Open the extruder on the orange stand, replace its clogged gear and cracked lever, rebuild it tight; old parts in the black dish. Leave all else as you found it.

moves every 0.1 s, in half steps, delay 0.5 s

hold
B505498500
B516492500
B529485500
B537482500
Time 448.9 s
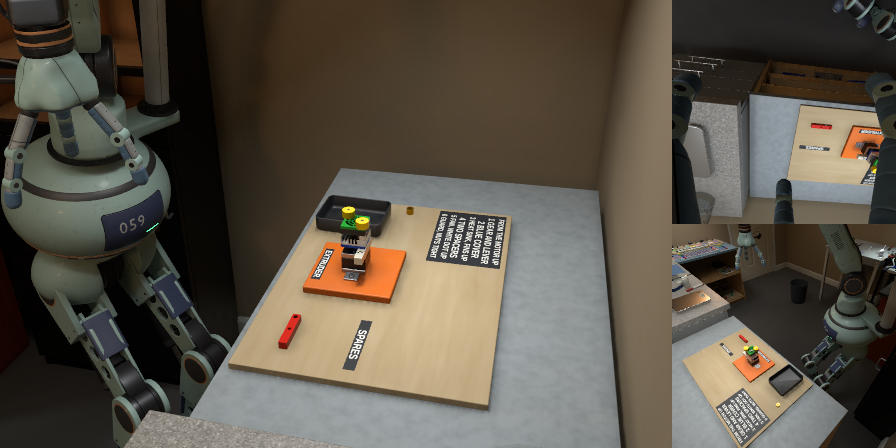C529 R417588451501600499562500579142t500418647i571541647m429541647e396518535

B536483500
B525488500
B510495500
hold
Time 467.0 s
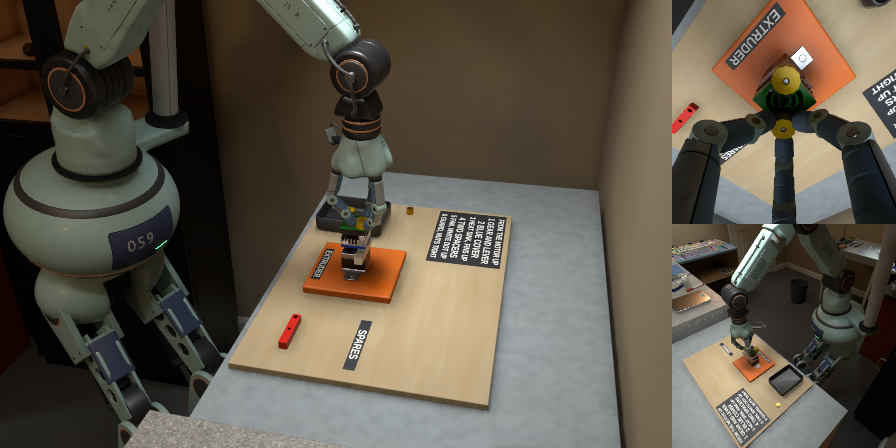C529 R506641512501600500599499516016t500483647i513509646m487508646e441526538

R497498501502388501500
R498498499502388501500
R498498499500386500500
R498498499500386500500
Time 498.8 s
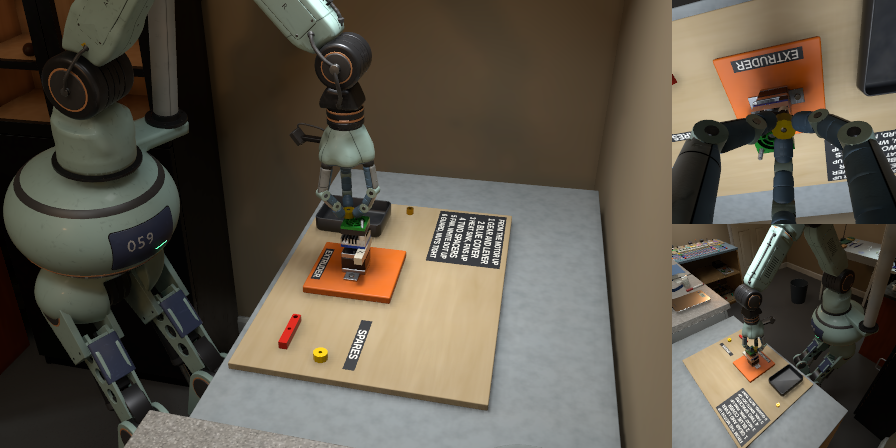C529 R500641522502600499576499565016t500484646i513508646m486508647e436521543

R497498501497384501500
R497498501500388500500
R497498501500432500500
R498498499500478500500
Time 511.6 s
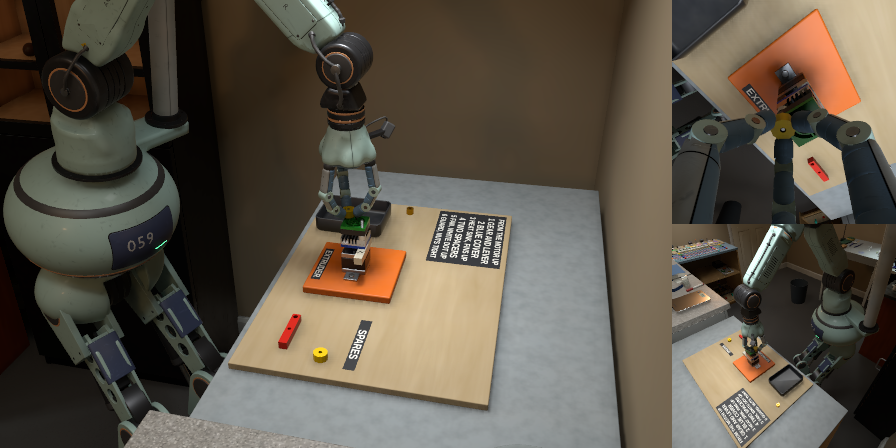C529 R500641521501600500529499404016t500483647i513508646m486508645e437522542

R500498500500390500500
R500498500499388502500
R500498500499388502500
R500498500500388500500
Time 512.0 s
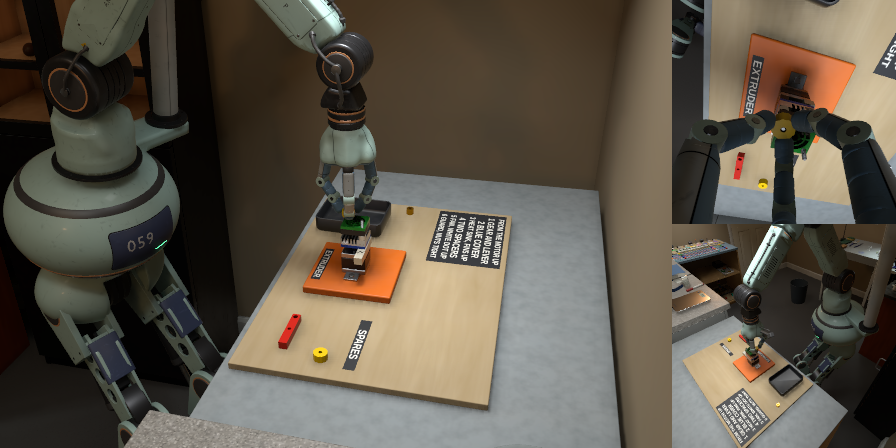C529 R500641522501600499592499461016t500483647i514508646m487508645e437522542

R500498500500386500500
R500498500500388500500i488490493m510494495
R500498500499390502500
R500498500499388502500
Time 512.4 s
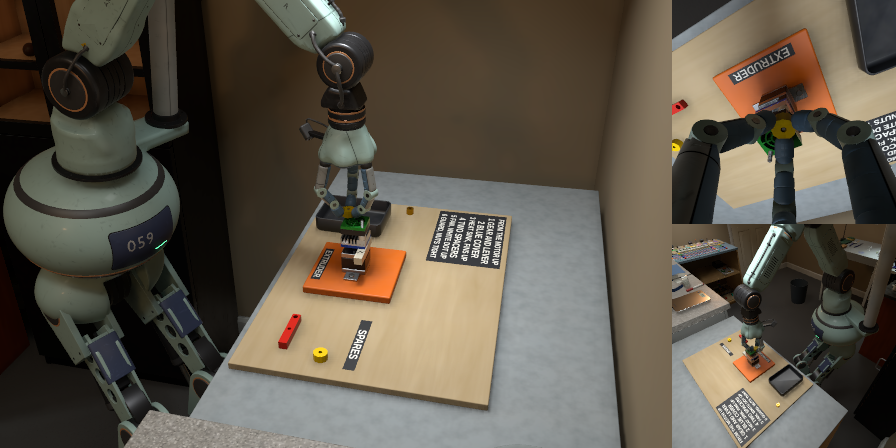C529 R500641522501600499590500543016t500483646i514508646m487508645e437522542

R500498500500388500500
R500498500500386500500
R498498499500388500500
R498498499499394502500
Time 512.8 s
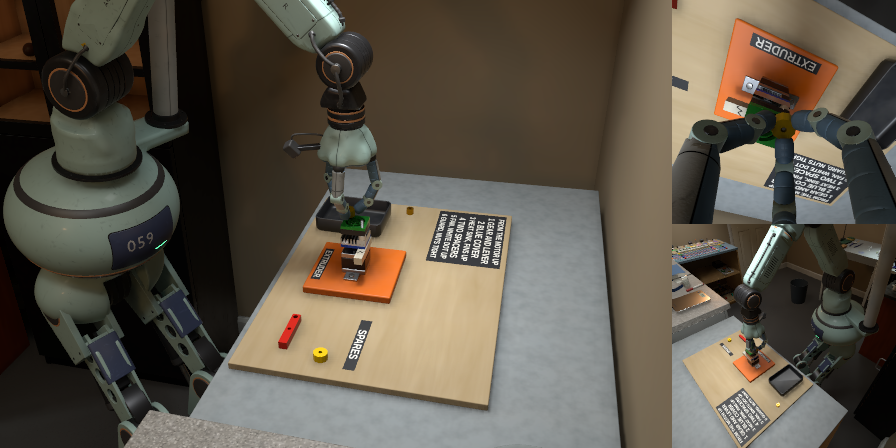C529 R500641522501600499527500596016t500483646i514508646m487508646e437522542

R500498500499434502500
R500498500500478500500
hold
hold
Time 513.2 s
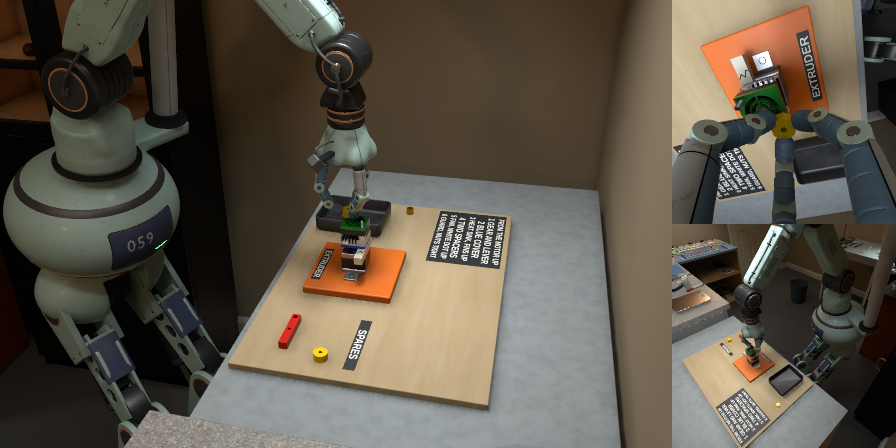C529 R500641522501600499445501583016t500483646i514508646m487508646e437522543

hold
hold
hold
R500496500
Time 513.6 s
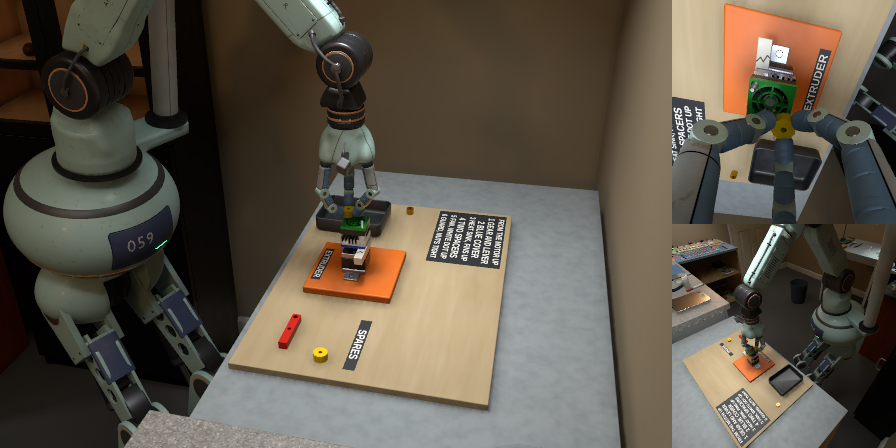C529 R500641522501600499416501555016t500483646i514508646m486508646e437521543

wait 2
R500498500500504500500t500509496i491492494m508496496
R500498500500508500500t500503499i497497499m503498499
R500498500500518500500t500499500i501501500m499500500
R500498500500532500500t500497500i503502500m497501500
R500498500500564500500t500496500i503502500m496502500
R500500500501596498500
R500500500501610498500i502501500
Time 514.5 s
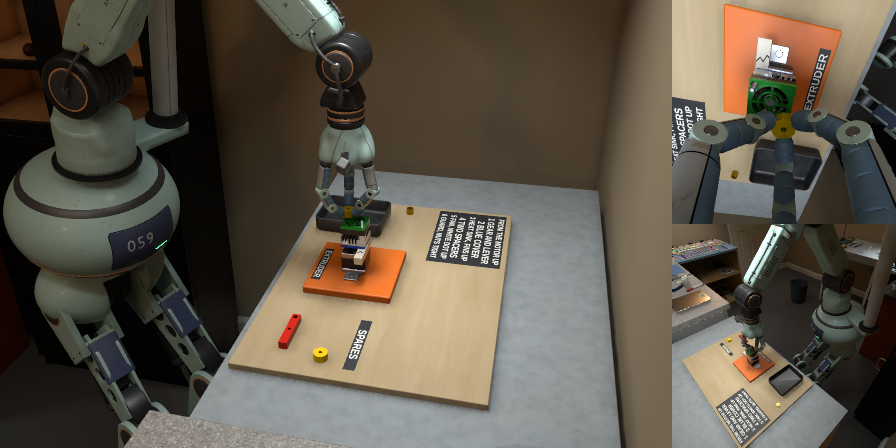C529 R500640522501600499417501555016t500483646i514508646m486508646e437521543

R498500499500614500500
R500500500500610500500m499500500
R500500500500612500500i501501500
R500500500500612500500
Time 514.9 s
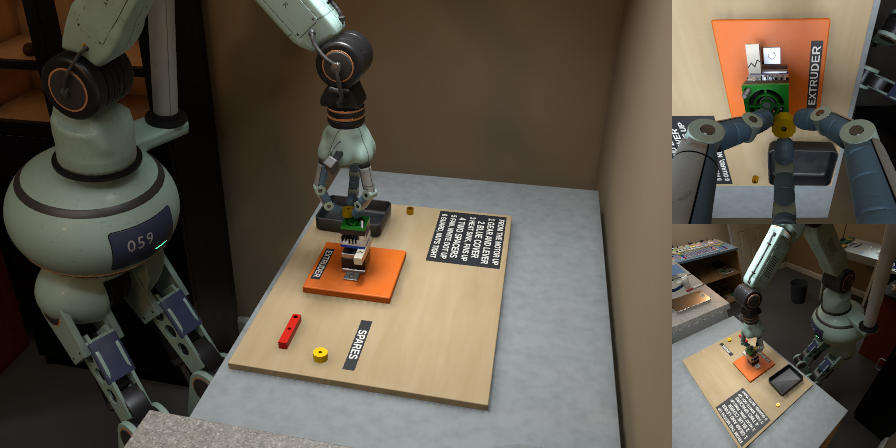C529 R500640522501600499436501577023t500480647i517509647m484510646e436521543

R500500500500614500500
R500500500501612498500
R500500500501612498500
R500500500500612500500
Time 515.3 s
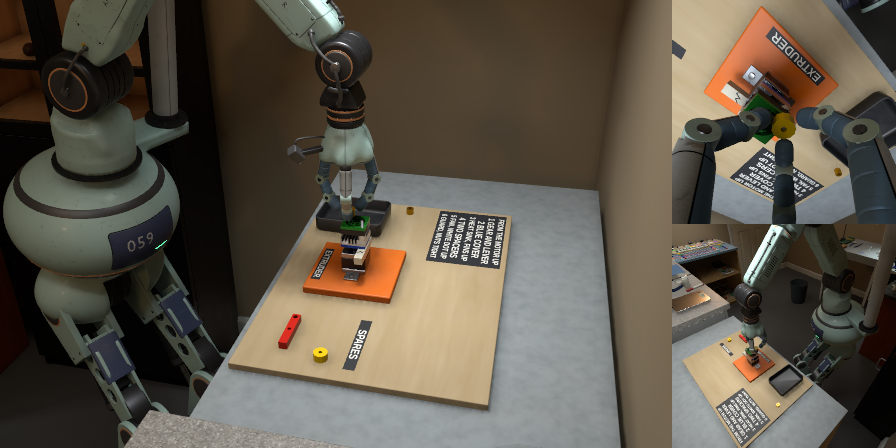C529 R500640522501600499516501599027t500478647i519510647m482511646e436521543

R500502500500610500500
R500502500500614500500
R500500500500614500500
R500498500501614498500
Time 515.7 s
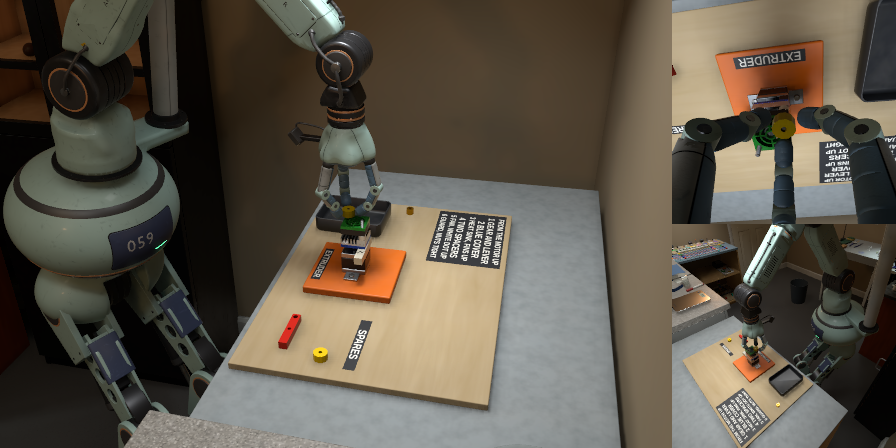C529 R500640522501600499579500562027t500478647i519511647m481511646e436521543

R500500500499612497500
R498500499500610500500
R500500500500610500500
R501500498500610500500
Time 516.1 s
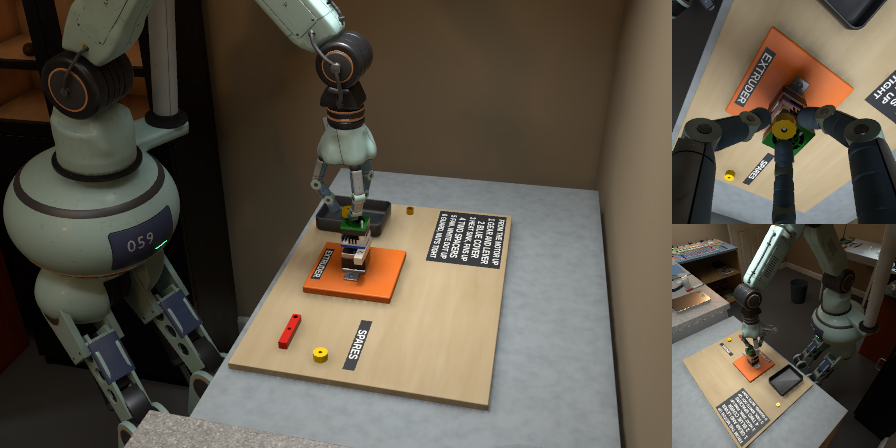C529 R500640522501600499596499471028t500478647i519511647m481511646e437521543

R500500500500610500500
R500500500501612498500
R500500500499612497500
R500500500500612500500
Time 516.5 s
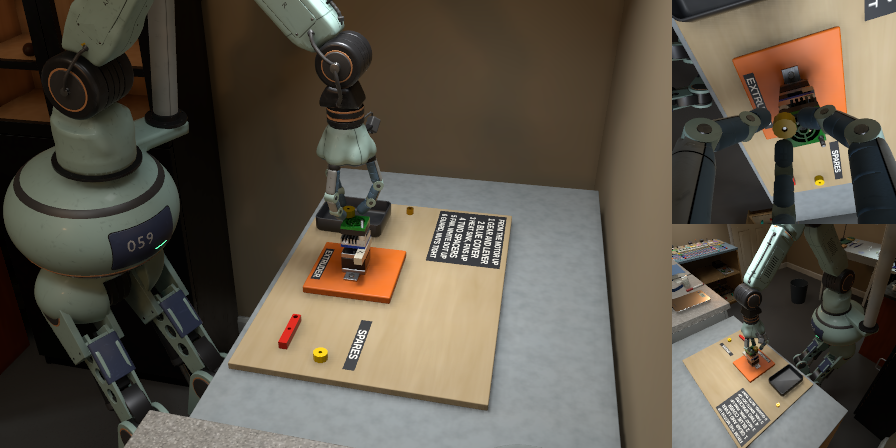C529 R500640522501600500540499408028t500478647i519511647m481511646e436521543

R500500500500610500500
R500500500500614500500
R500500500500604500500
R500500500500562500500
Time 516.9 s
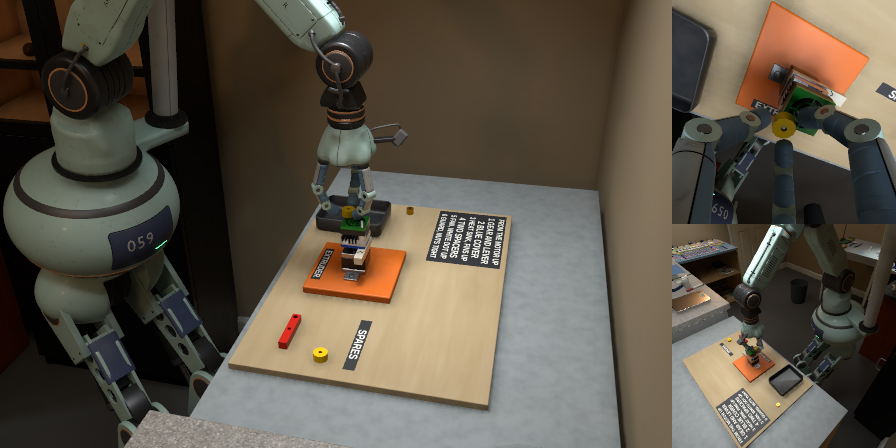C529 R500640522501600500457500410028t500478647i519511647m481511646e436521542

R500500500500522500500
hold
hold
hold
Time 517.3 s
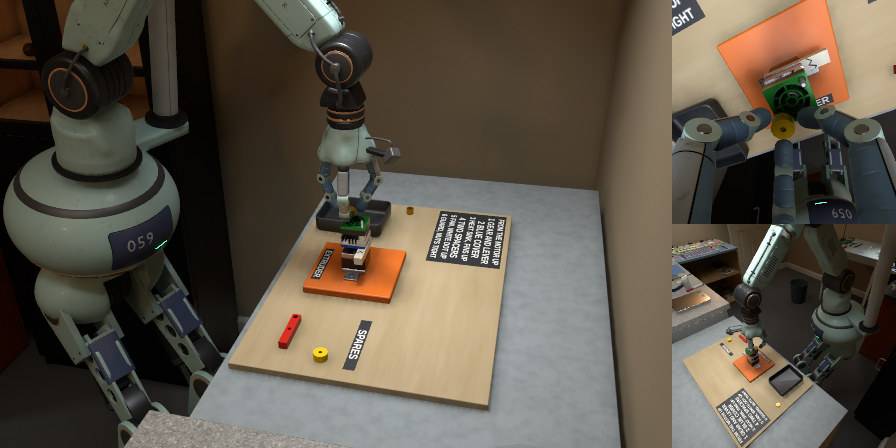C529 R500640522501600500404501474028t500478647i519511647m481511646e436521542

hold
R500502500
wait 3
R500500500500498500500t500506500i495497500m504498500
R500500500500492500500
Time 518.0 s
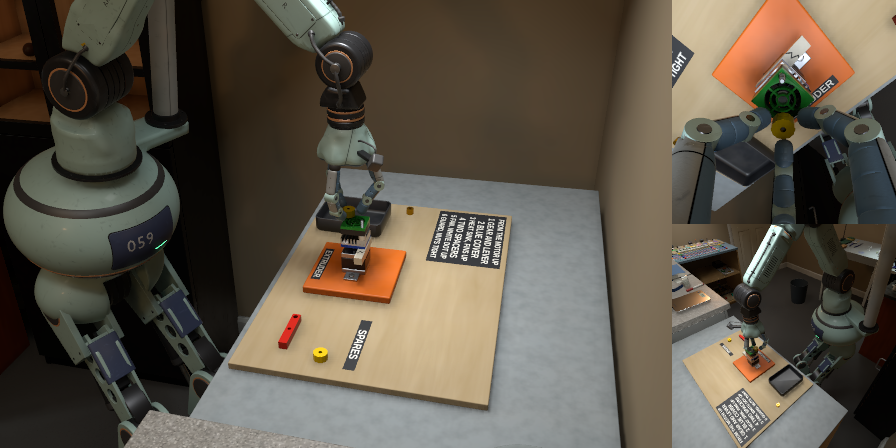C529 R500640522501600500400501501028t500478647i519511647m481511646e436521542

R500500500500482500500t500506500i495497500m504498500
R500500500500468500500t500501499i495497499m504498500
R500500500500436500500t500502499i499499500m501500500
R500500500500404500500t500507497i494496497m506497497
R500500500500392500500t500511495i489494494m511494494
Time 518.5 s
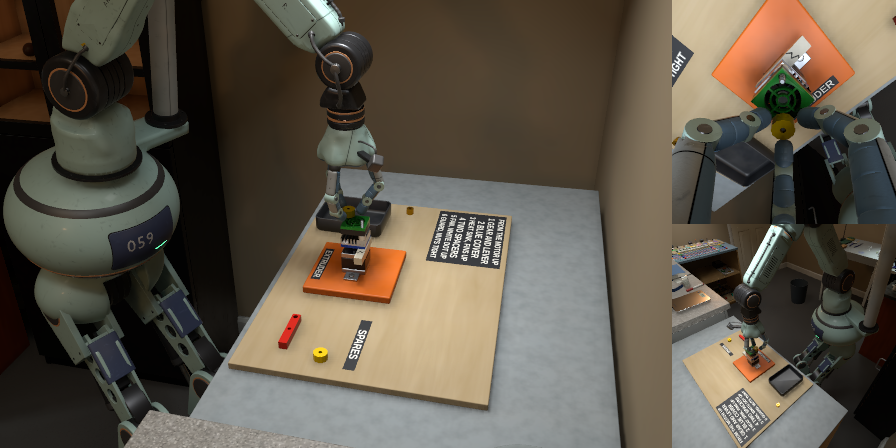C529 R500640522501600500400501500026t500480647i518511647m482510646e437522542

R500500500500390500500t500513494i486492492m514492492
R500500500500390500500
R498498499500390500500
R498498499499388502500
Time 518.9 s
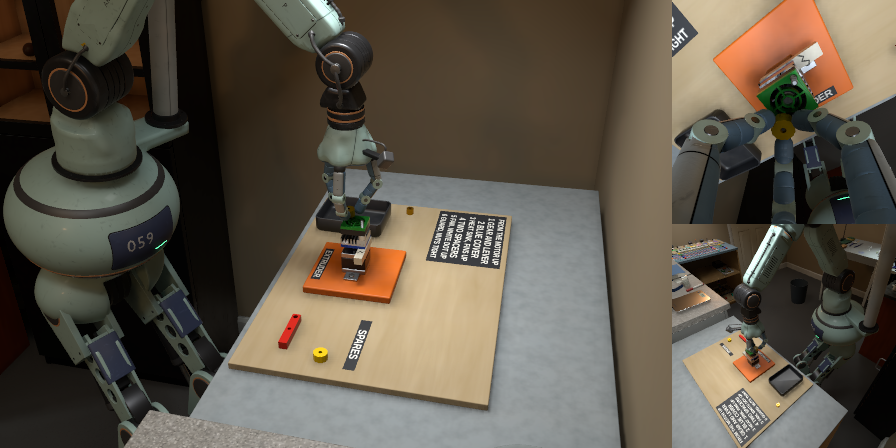C529 R500640521501600500404501471019t500482647i514509647m484509647e437522542

R498498499499388502500
R498498499500388500500
R498498499500388500500
R498498499500388500500
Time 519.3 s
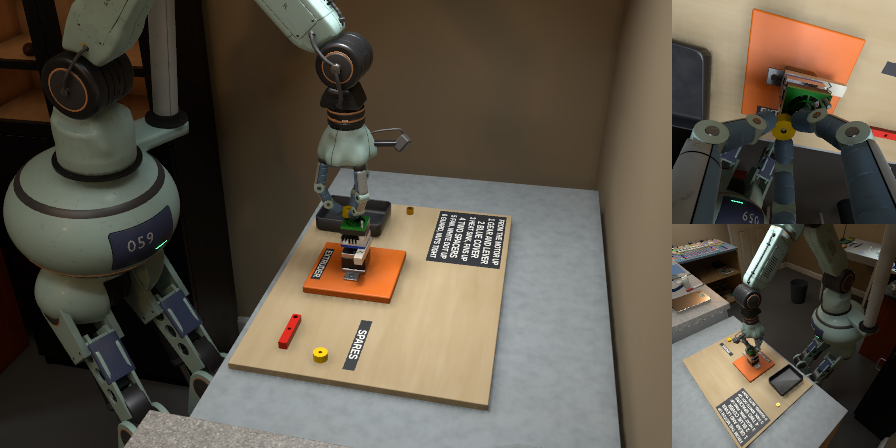C529 R500641522501600500457500410016t500484647i513508646m485508646e437522542

R498498499499388502500
R498498499499390502500
R499498497500386500500
R499498497500388500500
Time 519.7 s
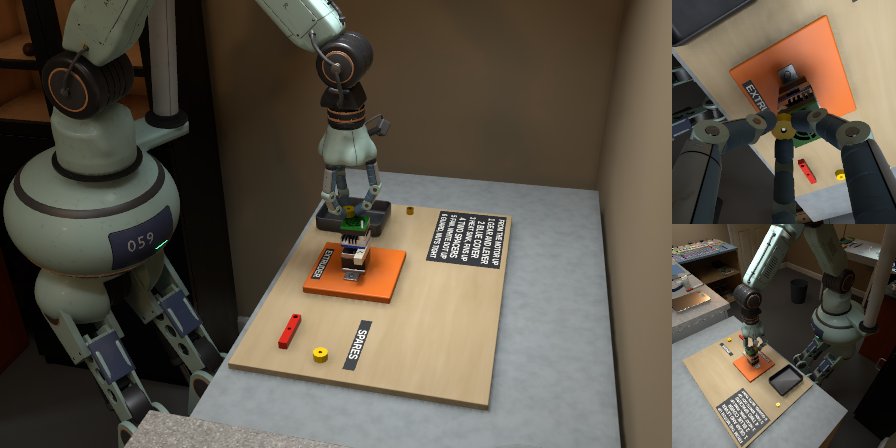C529 R500640522501600499540499408016t500484647i514508646m486508646e436521543

R501498498499390502500
R501498498499386502500
R500498500500388500500
R500498500500388500500
